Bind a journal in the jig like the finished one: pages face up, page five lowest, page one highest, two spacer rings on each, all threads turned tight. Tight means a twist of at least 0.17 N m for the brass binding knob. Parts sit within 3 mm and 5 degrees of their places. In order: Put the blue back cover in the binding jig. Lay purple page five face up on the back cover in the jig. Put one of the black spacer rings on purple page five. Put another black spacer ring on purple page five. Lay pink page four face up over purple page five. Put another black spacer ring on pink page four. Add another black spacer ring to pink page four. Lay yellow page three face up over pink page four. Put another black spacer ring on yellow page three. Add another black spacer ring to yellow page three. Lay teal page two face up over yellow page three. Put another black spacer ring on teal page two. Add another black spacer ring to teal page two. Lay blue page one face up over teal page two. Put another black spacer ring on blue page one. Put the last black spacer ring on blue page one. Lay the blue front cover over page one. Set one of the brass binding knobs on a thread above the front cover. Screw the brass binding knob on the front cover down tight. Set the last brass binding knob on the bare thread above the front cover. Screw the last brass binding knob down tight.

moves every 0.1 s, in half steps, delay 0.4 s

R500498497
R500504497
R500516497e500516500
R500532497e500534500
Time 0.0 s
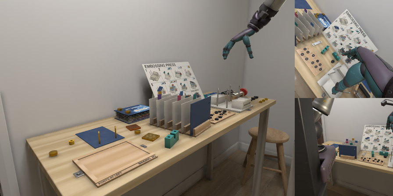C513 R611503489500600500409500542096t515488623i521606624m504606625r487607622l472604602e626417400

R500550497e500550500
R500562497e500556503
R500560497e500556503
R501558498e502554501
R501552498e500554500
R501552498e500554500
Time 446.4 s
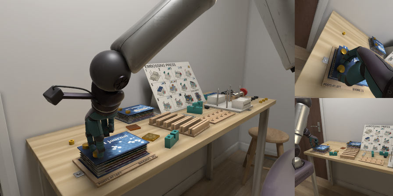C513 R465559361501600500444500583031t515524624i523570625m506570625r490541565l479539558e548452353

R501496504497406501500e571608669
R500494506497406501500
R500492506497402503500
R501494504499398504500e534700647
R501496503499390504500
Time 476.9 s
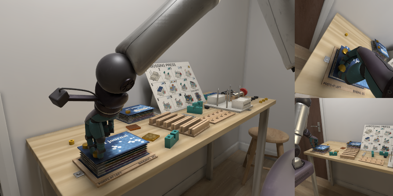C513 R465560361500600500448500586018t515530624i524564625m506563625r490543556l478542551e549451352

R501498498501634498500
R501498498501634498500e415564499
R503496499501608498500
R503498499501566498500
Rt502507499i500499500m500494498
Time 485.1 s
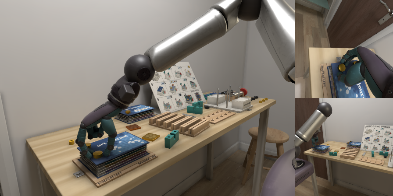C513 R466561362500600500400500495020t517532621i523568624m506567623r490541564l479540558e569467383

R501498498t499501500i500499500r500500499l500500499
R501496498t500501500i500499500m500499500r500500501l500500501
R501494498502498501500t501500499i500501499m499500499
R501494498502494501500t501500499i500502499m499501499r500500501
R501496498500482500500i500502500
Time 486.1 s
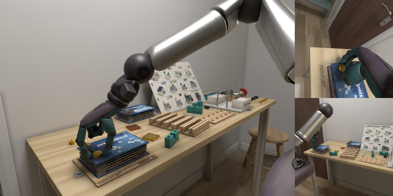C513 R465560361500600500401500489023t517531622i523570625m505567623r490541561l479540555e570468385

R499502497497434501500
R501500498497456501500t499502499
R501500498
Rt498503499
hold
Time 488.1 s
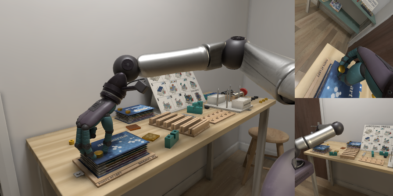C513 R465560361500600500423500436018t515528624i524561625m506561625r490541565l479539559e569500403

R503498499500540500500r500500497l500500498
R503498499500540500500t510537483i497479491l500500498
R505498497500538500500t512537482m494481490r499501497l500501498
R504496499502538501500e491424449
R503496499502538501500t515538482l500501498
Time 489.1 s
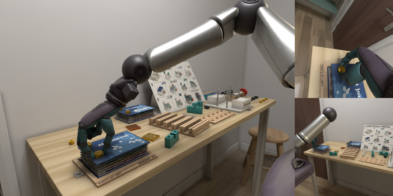C513 R465561361500600500401500484014t508530623i522559625m511559625r490541557l479540552e570475390

R503498497
hold
hold
hold
Rm497483491
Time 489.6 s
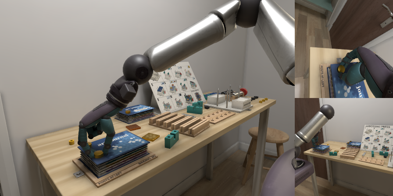C513 R465560362500600500401500489015t513529624i521560625m508558624r490543556l478541551e570470387

R503498499500500500500
Rm499488493
Rt507537482m502500500
Ri499474489m501511507
Rt506534482i499471488m501510506
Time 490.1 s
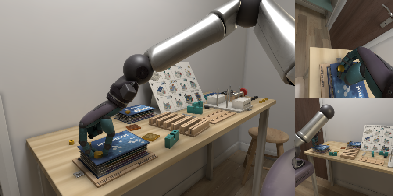C513 R465560362500600500401500489013t517529624i521562626m504553623r490543556l478541551e570470387

Rt505533483i498467485m501508506
hold
Rt502524490i499475491m500505504
Rt501508498i497492498m500501501
Rt500499500i497502500m500501500
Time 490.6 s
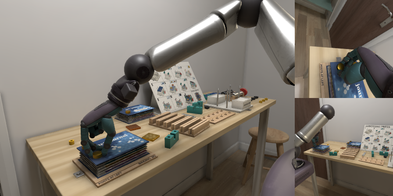C513 R465560362499600500401499489007t519534623i520566627m505545618r490543556l478541551e570471387

Rt500497500i498504500m500504500
Rt500496499i499505499m500509501r500500501
Rt499487500i499512499m500526506r500498503l500499504
Rt498489501i501510499m501529508r500498506l500499503
Rt497493501i502502499m501533507r500499504l501497504
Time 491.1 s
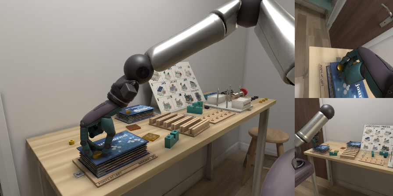C513 R465560362500600500401500489010t518531624i521567627m505544617r490543556l478541551e570470387

Rt498499501i503497500m501512503l501499504
Rm501500501r500500502l501500504
Rm500494500
Rr500500502l500500502
Rm500498500r500500502
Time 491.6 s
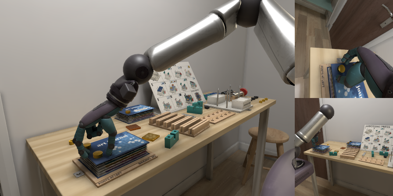C513 R465560361500600500401500489044t516519624i522576625m506579625r490541561l479539556e570470387

Rr500500502
hold
Rr500500501
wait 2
R503498497500488500500t500502500i500498500
R506498495501476498500t500507499i500495499m500497499l500500499
R506498495500454500500t500501500i500498500m500499500l501500500
R505500497500434500500t499500500m500499500
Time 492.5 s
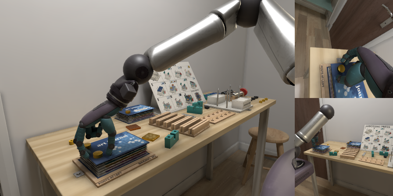C513 R465560362500600500401500489040t516519625i524574626m506574625r490541565l479539560e570470387

R503500499500424500500i500501500
R503500499500426500500e487626557
R503500499499448502500
R503500499499472502500
hold
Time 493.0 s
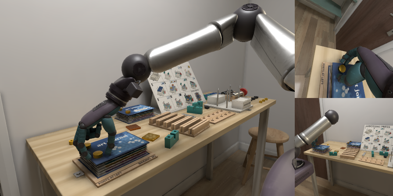C513 R465560361500600500405500467035t515522624i524572626m506573625r490541566l479539559e572482396

hold
hold
Rt500499500
Rt500505500i500495500m500496500
R501498503
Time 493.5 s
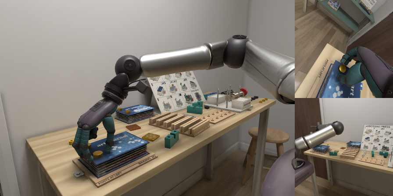C513 R465560361499600500422500437035t515522624i524572625m506573625r490541566l479539560e570499403

Rt500505500i500495500m500496500
R501498503t500505500i500495500m500496500
Rt500504500i500495500m500496500
Rt500504500i500497500m500496500
R503498499500502500500t500504500i500500499m500496500
R504498499500508500500t501507498i499495499m500497499
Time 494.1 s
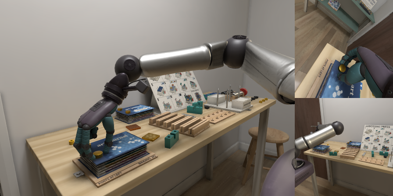C513 R465560361500600500422500437025t515527624i524566625m506568625r490541566l479539560e570499403

R505498497500518500500t502522492i498487496m499490496r500500498l500500498
R505498497500530500500t503528488i497483495m499487494r500500497
R503498497500538500500r500500497l500500497
R503498497500544500500t504527489i497483494m500486494r500500497
R503498499500546500500t505526489r500500497l501501498e503424463
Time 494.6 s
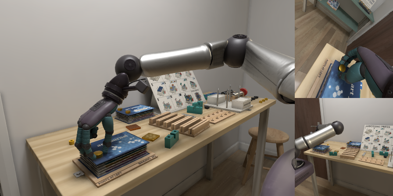C513 R465560361500600500421500439018t515531624i524564626m506565625r490541566l479539559e570499403

R503496499500546500500t507529488m500484493r500500497l501501498
R503496499500538500500t509533485i497483494m499482492r500500497l500501498
Rt509536482i497482493m499480490l500500498
Rt510538480i497482492m499479489r500501497l500500498
Rl500501498
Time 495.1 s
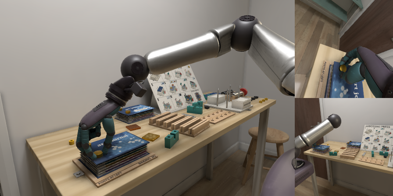C513 R466561361500600500406500467015t512533624i524561625m506565625r490541560l479540555e572483396

hold
hold
Rr499501499l500501499
hold
hold
Rt511537480m499478489r500501500
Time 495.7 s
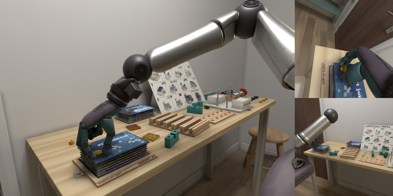C513 R466560361500600500403500477014t512533623i524560625m507565625r490542557l479541552e572477392

hold
Rt506522492i498490497m498487495
Rt499503500i499499500m497498500r500499500
Rt499499500i500502500m498502500
Rt499497500i500504500m499504500
Rt500491499i500508499m499509499r500500502l500499501
Rt502487500i500512500m499511500r500500504l500498504
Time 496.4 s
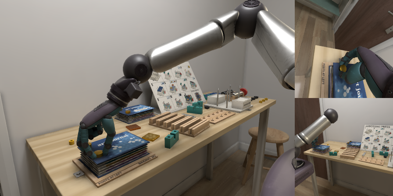C513 R466560361500600500403500477016t513532624i524561625m508565625r490543556l478542551e572477392

Rt502491500i499509500m500505500r500499503l501497504
Rt502497500m500499500r500499506l501499505
hold
Ri500499500r500499504l500500503
Rr500500502
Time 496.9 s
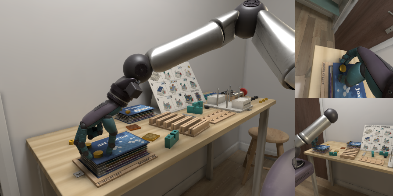C513 R466560361500600500403500477039t513521624i524572625m506576625r490542559l478540554e572477392

Rr500500502l500500502
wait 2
R500498500502486501500t501502500i500499500m500499500
R499498502500472500500t501512498i500494499m500494498r500500498l501500498
R499498504499462502500t501505500i500498500m500498500r500500499l501500500
R501500504499458502500t501513498i500493499m500493499r500500498l500500498
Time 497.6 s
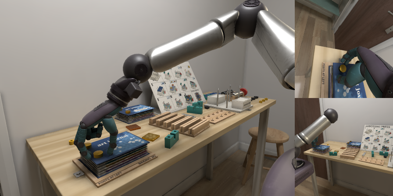C513 R466560361500600500403500477039t514520624i523574625m507574625r490540566l478539560e572477392

R501498503499456502500t500494501i500502500m500502501r500500501l500500501
R502500501500454500500i500503501e488578532
R499498502500454500500t499491502
R499500502500456500500t500497501
R499498502500456500500
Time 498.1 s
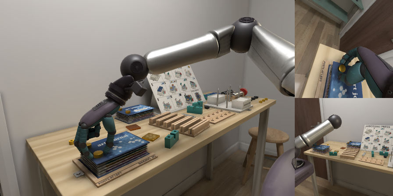C513 R466560362500600500410500457023t516530623i523568624m507568624r490540564l479539558e572487398

R502500501500456500500
R501500498500456500500e470546508
R502500501500456500500
R501500498500456500500
R501500498500458500500
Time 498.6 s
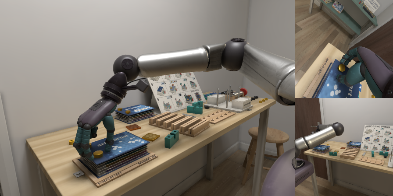C513 R465560362500600500429500430036t515521625i523572626m507572625r490540566l479539559e569501404

R501500498500470500500
hold
hold
R502500501t499501499
hold
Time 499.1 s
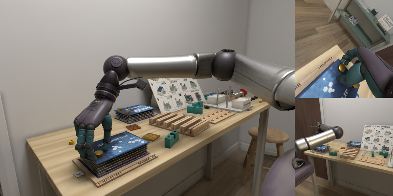C513 R465560362499600500454500411036t516521625i523572626m507572625r490540566l479539559e562509404

Rt498500500
Rt499500500
Rt500504500i500494499m500496500
hold
Rt500504500i500495500m500495500
Rt500504500i500496500m500495500
Ri500501500m500495500
Rt500504500i500502500m500495500
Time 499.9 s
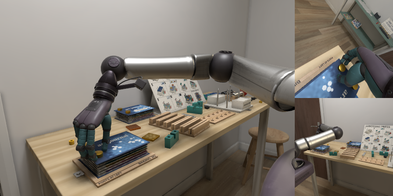C513 R465561362500600500458500409033t515522624i523571626m507571625r490540566l479539559e561510404

R503498499500502500500t500504500m500501500
R503500499500512500500t500504500e508502502
R504500499500524500500t500504500
R504500499500534500500t500504500
R503500499500538500500t501505500
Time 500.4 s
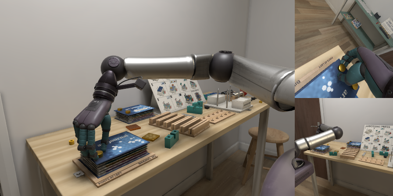C513 R465561362500600500458500409024t515527624i524568625m507565626r490540566l479539559e560510404

R503500499500538500500t502507498i500496499m500495499
R503500497500538500500t504522491i499488496m499488495r500500498l500500498
R503500497499538502500t506535483i498481494m499482492r500500497
R503498497499536502500t507537480i497480493m499482491r500500497l501500497
R503498497499526502500t508536481i496479493r500500497e516476495
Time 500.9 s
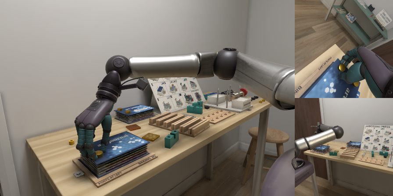C513 R465560362500600500443500418021t514532625i524568625m507567626r490540566l479539559e565508404

R501496496r500500497l501501498
R501498496500506500500m499483492r500500497l500500498
Rt512536481r500500497l500500498
hold
Rt513536481r500501497l500501498
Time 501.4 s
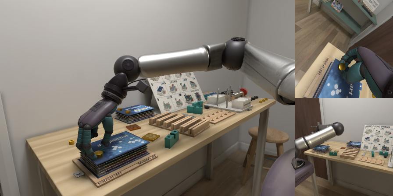C513 R466561362500600500424500435013t510536623i524566625m506563624r490540562l479539556e570500403

R501496498500508500500
R501496496500520500500
R501496496500534500500t514536481r499501499l500501498
R501496496502540501500e511440478
R501496496502536501500
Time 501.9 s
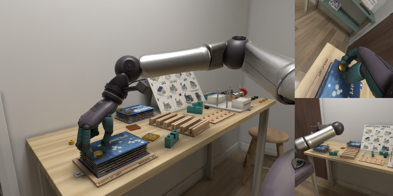C513 R465561362500600500422500437013t510536623i524565625m505562624r490541558l479540553e570500403

Rr500502499
hold
R501496496499504502500
Rt515537480
hold
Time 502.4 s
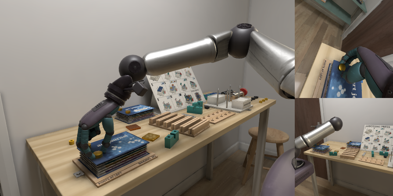C513 R465561362500600500411500455013t510535623i524565625m505562624r490542556l478542551e572491400

R501496498500502500500
R501496498500512500500
R501496498500524500500
R501496498500534500500i497479492
R501496498500538500500
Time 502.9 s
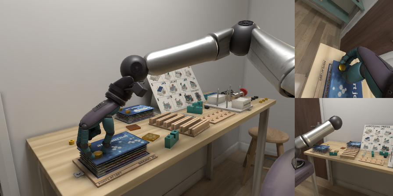C513 R466561362500600500409500458013t511535623i524565625m505562624r490543556l478542551e572489399

R501496496500540500500
R501496496502536501500t514537479i495478491m500488494e486426443
R502496494500526500500
R500496494t514535480i494476490m501493497
R500496494500506500500
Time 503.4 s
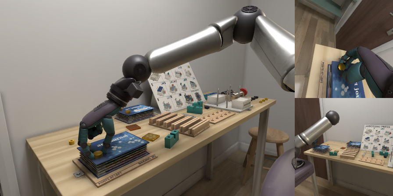C513 R466561362500600500402500478011t511536623i526565625m505559623r490543556l478542551e572477392

hold
hold
Rt511528485i500475491m499495497
hold
hold
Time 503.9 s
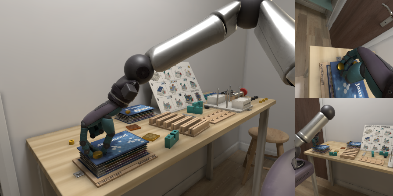C513 R466561363500600500401500489006t514539622i521567625m506553621r490543556l478542551e571471387

R502500494t508522489i501479493m500501500
Rt507518492i501481494m501503502
R504502495t506515494i500483495m501504502
R506502495t505513495m500504502
Rt505512495i499484495
R505500497t505512496i499485496m500502501
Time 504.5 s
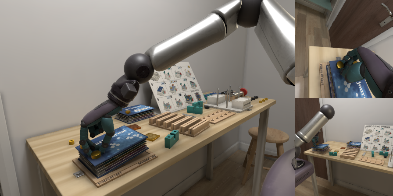C513 R466560363500600501401500490002t516541621i521568625m505548618r490543556l478542551e570470387

R505500497t505509497i500487496m500503501
R505500497t504510497
Rt504513496i499485496m500500501
R504500495m500498500
hold
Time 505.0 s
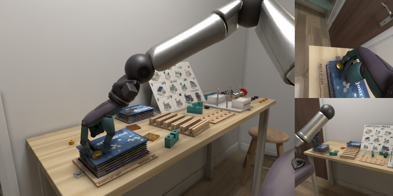C513 R466560363500600501400500490007t516539622i522568625m505554621r490543556l478542551e571470387

hold
R503500497t503510497i500489497
Rt501503499i500496499
R501500498t500499500i500501500m500502500
Rt500497500i500503500m500504500
Rt500495500i500504500m500506501
Rt500481500i500513499m500517502r500498504l500499504
Ri501514500m500517503r500499503l500499503
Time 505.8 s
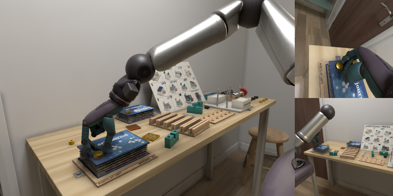C513 R466560364500600500401500490008t516538624i523567625m505554622r490543556l478542551e572471387

Rt500488500i501505500m501512502r500498506l501498505
Ri501495500m501505501r500499504l500500503
Rm500502501r500500504l500500503
Ri500496500r500500502l500500503
Rm500501500r500500502l500500502
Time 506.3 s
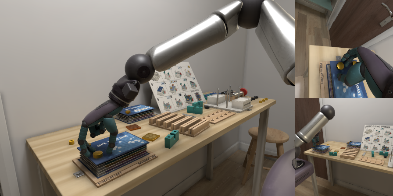C513 R466560363500600500401500489039t515521624i523582625m506570624r490542559l478541553e571471387

R501498498500494500500t500502501m500499500r500499503l501499502
R499496496500482500500t500509500i500496500m500496499r500499501l501499500
R500496494500470500500t500502500i500498500m500498500r500499501l501499501
R499496491499464502500t500509498i500494499m500495499r500500499l500500499
R499498491499462502500t500499500i500499500m500500501r500500501l500500501
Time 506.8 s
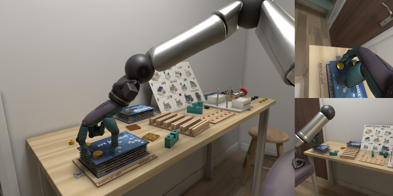C513 R466560363500600500401500489043t515517624i524576626m506576625r490541564l478540558e571471388

R499498491500462500500
R500498494500462500500m500501500
R501498496500462500500
R501500498500462500500e491570531
R501502498500460500500t500499500
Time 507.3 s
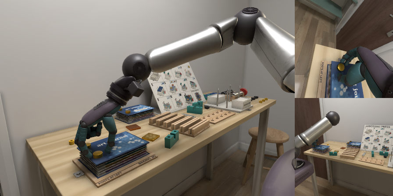C513 R465560362500600500405500468033t515524624i524572625m506572625r490540566l479539559e573481395

R501502498500468500500
R503500499500480500500
hold
hold
hold
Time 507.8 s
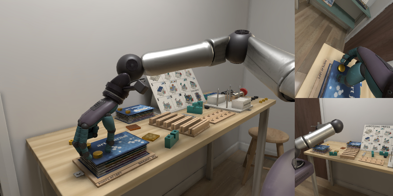C513 R465560362500600500418500443036t515521624i524573625m506572625r490540566l479539560e571495402

hold
R500500500t500504500i500495500m500496500
hold
Rt500504500i500495500m500496500
Rt500503500i500495500m500496500
Rt500503500i500495500m500496500
Rt500503500i500494500m500496500
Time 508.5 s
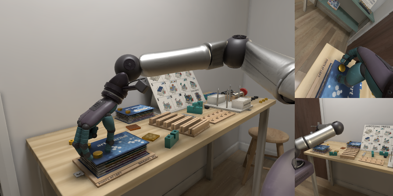C513 R465560362500600500422500438034t515522624i524571626m506571625r490540566l479539560e570499403

R503500499500506500500t500504500i500500499m500496500
R503500499500512500500t500504500m500496500
R504498499500520500500t500499500m500498500
R503498497500526500500t501513496i499490498m500494497r500500498l500500499
R503498497500530500500t503526490i498484496m500488494r500500497l501500497
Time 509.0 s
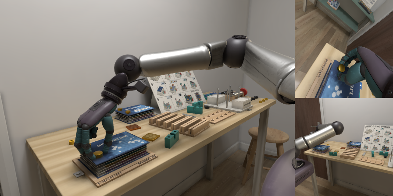C513 R465560361500600500421500438022t515527624i524565626m506564625r490540566l479539560e570499403

R503498497500532500500t503524491i498486496r500500497
R503498497500532500500t504527489i497486495m499487494r500500497l501501497
R503498497499532502500t506530487i497484494m499485493r500500497e502446473
R501496496499532502500t508533485i497482493m499483492r500500497l500500498
R501496498499534502500t510536482i496480492m499481490r500500497l500500498
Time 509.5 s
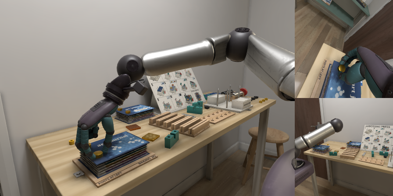C513 R465561361500600500413500450017t514531624i524563625m506562625r490540565l479539559e571493401

R501496496500534500500l500500498
R501496498502534501500t511535483r500501497l500501498e488434450
R501496498502532501500i496480492l500501498
R501496498502530501500
R500496500500522500500t512535482m504484491r499501499l500501499
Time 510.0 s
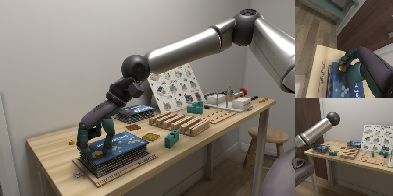C513 R465561361500600500404500471014t511533623i525562625m504561625r490540560l479539555e572481395

hold
hold
Ri497478491r500501499l500501499
hold
Rm501485492r500502499
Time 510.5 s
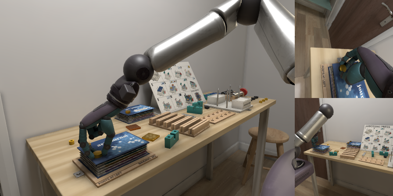C513 R465561361500600500400500493013t511533623i523562625m502560624r490541557l478541552e569468385

R503498499
Ri495477490m501486493
hold
hold
R503498499
hold
